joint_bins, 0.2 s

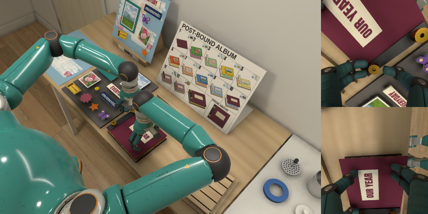R joints 111 55 -80 117 93 -83 -87, 427 -78 48, -1 1 -100, -99 12 1, 75, tips 0 -47 146, 12 45 146, -12 46 146. L joints 111 49 -80 99 -87 83 -155, 495 59 38, 0 -1 -100, -64 77 0, 29, tips 0 25 129, 12 -21 130, -12 -22 130. Torso joints 389. Base. Camera 45 -484 963, 46 41 -79, 66 -75 1

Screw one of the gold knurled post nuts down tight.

128 128 128 128 128 128 128 152 128 128 128 128 128 128 128 128 128 128 128 128 128 127 128 206 64 128 128 128 128 129 128 128 129 129 128 128 128 128
